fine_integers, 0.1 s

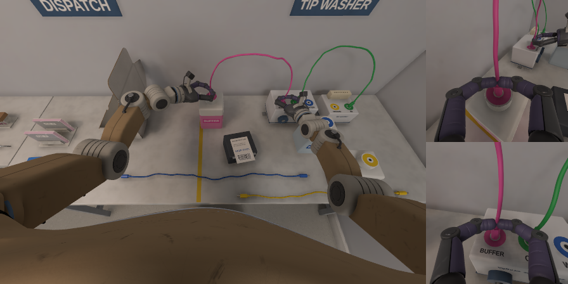R 657 -260 945, 93 22 -28, 24 -97 0, 0, tips 0 -9 129, 0 7 131. L 600 62 1007, 62 -71 -34, -76 -65 0, 0, tips 0 8 130, 0 -7 130. Base. Head 6 60. Camera 80 7 1485, 49 5 -87, 10 -100 0
65722,-25973,94530,-23901,-2885,-17943,0,0,-891,12909,0,706,13050,60045,6229,100685,20345,-9353,14349,0,0,818,12955,0,-718,13031,0,0,0,992,10491

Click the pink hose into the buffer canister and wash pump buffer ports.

65783,-26024,94852,-23893,-2881,-17949,0,0,895,11646,0,-2096,10779,60120,6178,101037,20344,-9340,14360,0,0,-917,11648,0,1933,10876,6,-10,-4,994,10472
